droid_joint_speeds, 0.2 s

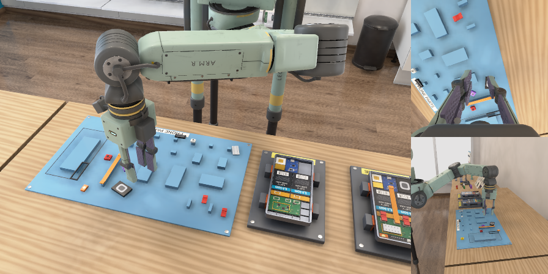R joints -44 111 80 106 67 94 46, 672 -97 929, -1 1 -100, 94 -34 -1, 33. Torso joints 587. Camera 1108 159 1433, -73 -20 -66, -26 97 0

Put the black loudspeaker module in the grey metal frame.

[0.40, -0.05, 0.18, -0.24, 0.09, -0.08, -0.03, 0.73, 0.000]
